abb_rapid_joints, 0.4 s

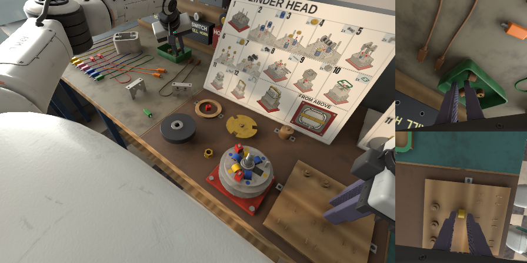R joints 118 29 -116 116 -72 70 -8, 380 -102 882, 0 0 -100, -100 8 0, 24. L joints 92 50 -100 48 80 -57 -125, 680 572 876, 46 26 -85, -74 64 -20, 14. Torso joints 289. Base. Camera 130 47 1253, 50 39 -77, 61 -79 0
T_ROB_R: MoveAbsJ [118.0,29.1,-115.9,115.8,-72.1,70.1,-7.6], vmax, fine, tool0;
T_ROB_R: g_MoveTo 24.1;
T_ROB_L: MoveAbsJ [92.3,50.5,-99.7,47.8,79.8,-56.9,-125.2], vmax, fine, tool0;
T_ROB_L: g_MoveTo 14.2;
Set_torso [288.8];
Set_base [0.0,0.0,0.0];

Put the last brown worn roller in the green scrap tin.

T_ROB_R: g_MoveTo 10.1;
T_ROB_L: MoveAbsJ [92.3,50.5,-99.8,47.9,79.8,-56.8,-125.2], vmax, fine, tool0;
T_ROB_L: g_MoveTo 29.2;
